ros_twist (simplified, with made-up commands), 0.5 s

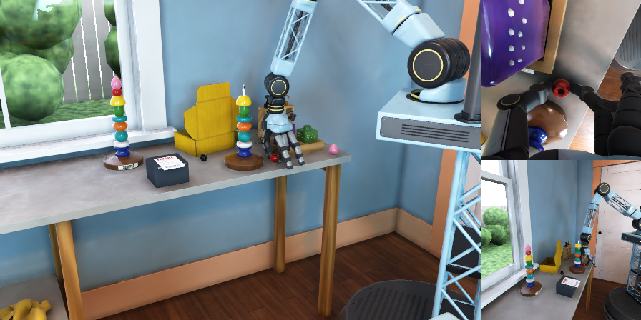R 608 -77 24, 2 -3 -100, -91 42 -3, 29, tips 0 -27 176, 30 112 167, 0 26 177, -30 113 167. Camera -100 1554 666, 44 -83 -35, -89 -46 -1

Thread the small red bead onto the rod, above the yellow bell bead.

twist: {linear: {x: -0.006, y: 0.002, z: 0.036}, angular: {x: 0.00, y: 0.00, z: 0.00}}
gripper: {position: 0.015}
thumb: {thumb_x: 0.000, thumb_y: 0.000, thumb_z: 0.000}
index: {index_x: 0.000, index_y: -0.020, index_z: 0.012}
middle: {middle_x: 0.000, middle_y: 0.000, middle_z: 0.000}
ring: {ring_x: 0.000, ring_y: -0.020, ring_z: 0.012}
